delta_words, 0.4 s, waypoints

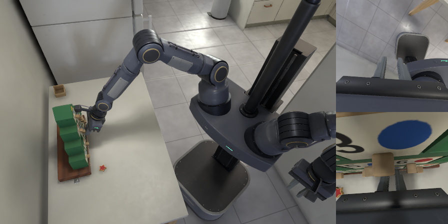R -321 946 580, -48 87 -15, -29 0 96, 13. L 464 718 245, 0 100 0, -68 0 74, 25. Base. Camera 1012, 5 80 60, 100 -7 0

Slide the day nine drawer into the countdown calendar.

R left 2 near 1 tipaway 0 open 12 L right 0 B500500500
